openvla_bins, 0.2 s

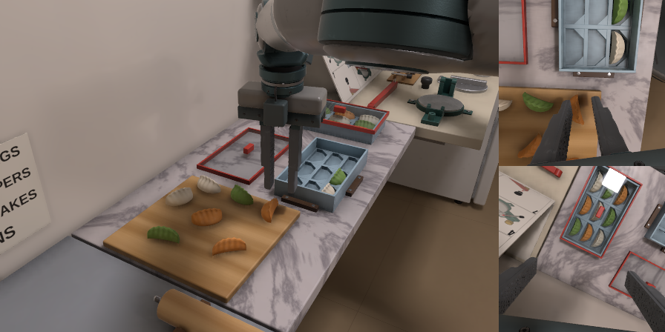R 130 -317 1038, 0 87 50, -19 49 -85, 128. L 53 27 763, 2 87 50, 94 15 -30, 29. Camera 473, 0 -86 -50

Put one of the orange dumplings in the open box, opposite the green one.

128 128 128 128 128 128 255 120 133 125 129 121 129 58
